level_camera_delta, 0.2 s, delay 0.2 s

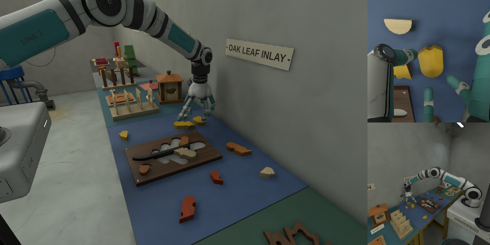R 67 390 798, -1 100 0, 87 0 -49, 67, tips 0 -42 147, 111 -36 131, 24 34 147, -24 33 147, -113 -37 129. Base. Camera 439, 0 48 88, 100 1 0

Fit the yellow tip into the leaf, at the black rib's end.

R500513500500499499499t500500500i502499498m500500500r500500500l501500500 B500500500
